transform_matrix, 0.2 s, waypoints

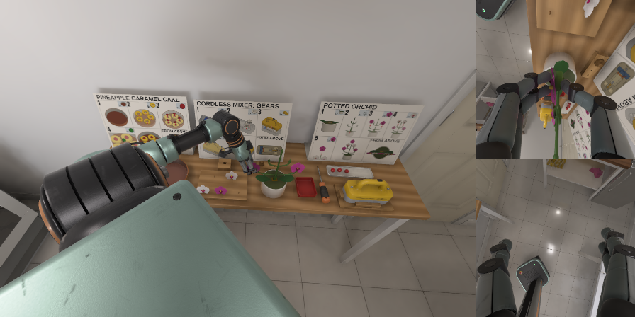R 381 -495 639, 35 -30 -89, -45 -89 12, 126, tips 0 -75 146, 12 74 147, -12 74 147. L 470 418 173, 29 -27 -92, 63 78 -3, 12, tips 0 15 144, 12 -14 146, -12 -14 147. Base. Head 50 50. Camera 102 58 833, 41 50 -77, 77 -64 0
right matrix: 0.821 -0.449 0.353 0.381 -0.356 -0.885 -0.299 -0.495 0.446 0.120 -0.887 0.639; gripper: 0.126; thumb: 0.000 -0.075 0.146; index: 0.012 0.074 0.147; middle: -0.012 0.074 0.147
left matrix: -0.723 0.628 0.290 0.470 0.568 0.778 -0.269 0.418 -0.394 -0.030 -0.919 0.173; gripper: 0.012; thumb: 0.000 0.015 0.144; index: 0.012 -0.014 0.146; middle: -0.012 -0.014 0.147
base: 0.000 0.000 0.000
head: 0.877 0.872

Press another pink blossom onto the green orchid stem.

right matrix: 0.821 -0.449 0.353 0.381 -0.356 -0.886 -0.299 -0.495 0.447 0.119 -0.887 0.640
left matrix: -0.741 0.607 0.289 0.489 0.528 0.791 -0.307 0.412 -0.415 -0.075 -0.907 0.188; gripper: 0.000; thumb: 0.000 -0.015 0.126; index: 0.012 0.012 0.133; middle: -0.012 0.012 0.133
head: 0.875 0.871
